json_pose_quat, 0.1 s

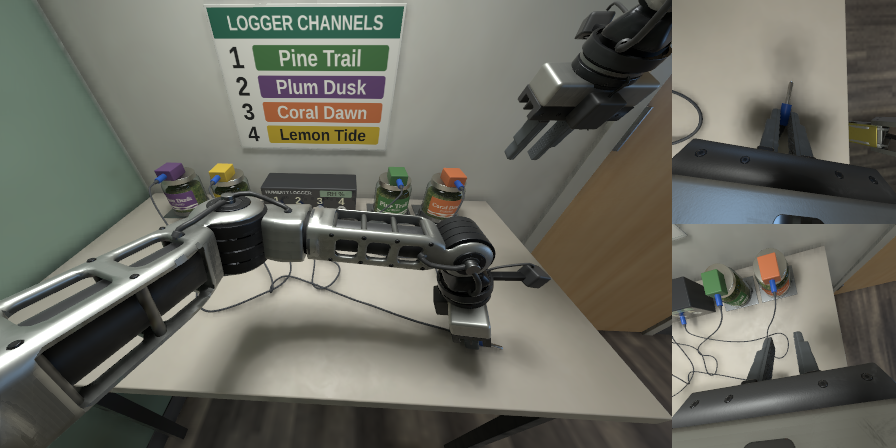R 505 -281 1094, 40 0 -92, 2 -100 0, 28. L 320 -217 835, -10 -37 -92, -96 27 0, 13. Base. Camera 126 5 1230, 78 5 -63, 6 -100 0
{"right": {"position": [0.505, -0.281, 1.094], "rotation": [0.000, 0.979, 0.009, 0.206], "gripper": 0.028}, "left": {"position": [0.320, -0.217, 0.835], "rotation": [0.154, 0.592, -0.782, 0.119], "gripper": 0.013}, "base": [0.000, 0.000, 0.000]}

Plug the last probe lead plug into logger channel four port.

{"left": {"position": [0.320, -0.217, 0.841], "gripper": 0.000}}
